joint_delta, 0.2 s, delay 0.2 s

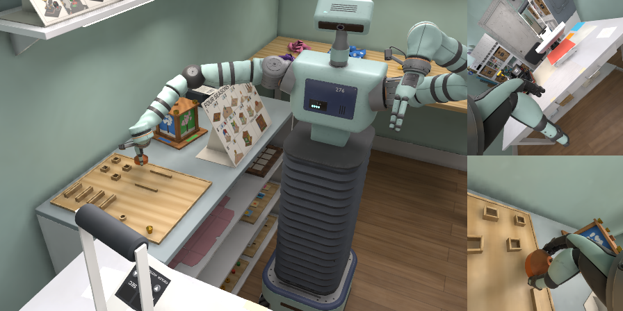R joints 67 78 -100 57 -123 99 -75, 381 -655 64, 0 0 -100, -75 -66 0, 47, tips 13 9 105, 20 68 105, 6 70 105. L joints 114 80 -65 97 131 -113 82, 471 260 512, 0 0 -100, -100 0 0, 81, tips 13 10 103, 18 -89 104, 3 -90 105. Torso joints 308. Base. Camera 1517 313 1036, -75 -37 -55, -44 90 0

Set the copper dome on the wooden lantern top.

R537690487673501602554485t501516498i499494499m500489498 L499499500498498501498500
